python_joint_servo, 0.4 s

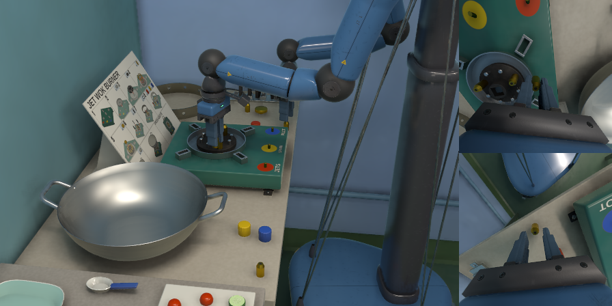R joints 4 -27 111 0 -84 25, 259 -227 56, 0 0 -100, 48 88 0, 31. L joints -18 11 88 0 -100 -12, 482 83 132, 0 0 -100, 50 86 0, 18. Torso joints 785. Base. Camera 409 1467 866, 2 -87 -49, -100 -1 -2
right.servo_j([0.063, -0.476, 1.940, 0.000, -1.463, 0.432])
right.gripper.move(0.031)
left.servo_j([-0.320, 0.191, 1.543, -0.001, -1.737, -0.209])
left.gripper.move(0.018)
torso.move(0.785)
base.move(0.000, 0.000, 0.000)

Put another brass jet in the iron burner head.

right.servo_j([0.060, -0.476, 1.940, -0.002, -1.462, 0.436])
left.servo_j([-0.414, 0.313, 1.356, 0.000, -1.669, -0.121])
left.gripper.move(0.000)
